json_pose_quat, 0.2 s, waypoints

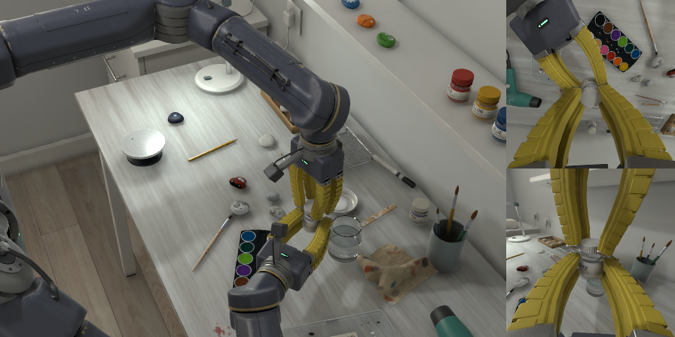R 626 -13 167, 81 59 -1, 59 -81 -1, 34. L 623 -14 209, 0 -1 -100, -23 97 -1, 24. Camera 128 -846 1168, 30 68 -67, 91 -41 -1
{"right": {"position": [0.626, -0.013, 0.167], "rotation": [0.222, -0.678, -0.218, -0.666], "gripper": 0.034}, "left": {"position": [0.623, -0.014, 0.209], "rotation": [0.000, -0.114, 0.994, -0.003], "gripper": 0.024}}

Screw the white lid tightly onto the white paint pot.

{"right": {"position": [0.627, -0.014, 0.164], "rotation": [0.220, -0.682, -0.210, -0.665], "gripper": 0.024}, "left": {"position": [0.624, -0.013, 0.219], "rotation": [0.000, -0.120, 0.993, -0.002], "gripper": 0.003}}
